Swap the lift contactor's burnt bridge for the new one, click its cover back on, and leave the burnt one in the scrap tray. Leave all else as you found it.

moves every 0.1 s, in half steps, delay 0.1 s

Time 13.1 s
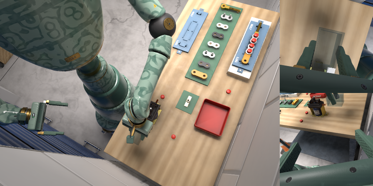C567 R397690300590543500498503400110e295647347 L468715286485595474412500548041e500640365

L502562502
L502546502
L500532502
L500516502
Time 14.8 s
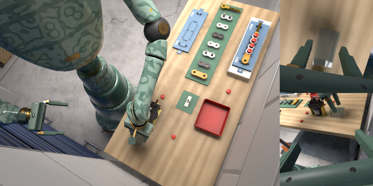C567 R397690300590543500498503400110e295647347 L468720286485595472412500548054e498642365

L524412547498500502500
L537442569498500502500
L546470585497500504500
L547494589497502504500
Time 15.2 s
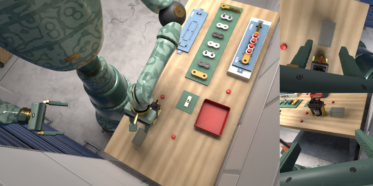C567 R397690300590543500498503400110e295647347 L473702295484594470412501547054e512636376

L546508583
L530528558
L517544531500500500500
L506546511
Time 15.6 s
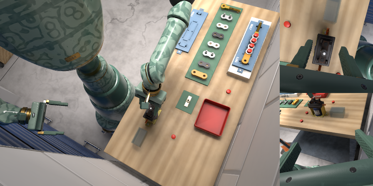C567 R397690300590543500498503400110e295647347 L482703311483593468412500548054e520633392

L502536502
L500518500
L500506502
hold
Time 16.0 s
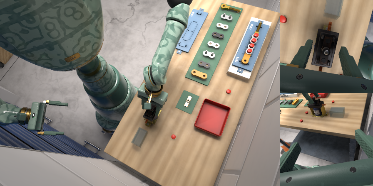C567 R397690300590543500498503400110e295647347 L483711312483593468412500548054e518636393

hold
L500498500500500500460
L500498500500500500460
L500500500500500500460
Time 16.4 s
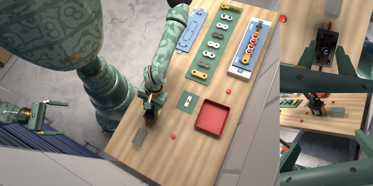C567 R397690300590543500498503400110e295647347 L483711312483593468412500548025e518636393

L500500500
hold
hold
L500480500
L500458500
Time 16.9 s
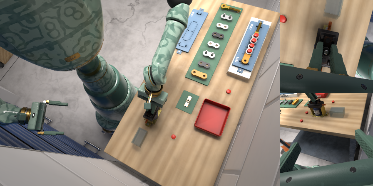C567 R397690300590543500498503400110e295647347 L483710312483593469412500548015e518636393

L504446501500498500500
L512450500500496500500
L539472499500484500500
L565498497500472500500
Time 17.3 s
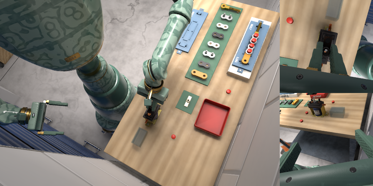C567 R397690300590543500498503400110e295647347 L485700312484593468411500545015e521632394

L582514496498466500500
L588520497498464500500
L586520497500466500500
L588520497500464500500
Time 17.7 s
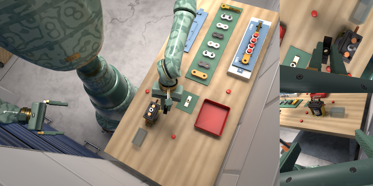C567 R397690300590543500498503400110e295647347 L502703311492593464402500522015e522631398

L588520497498464500500
L588520497498466500500
L588520497498466500500
L589522499500464500500
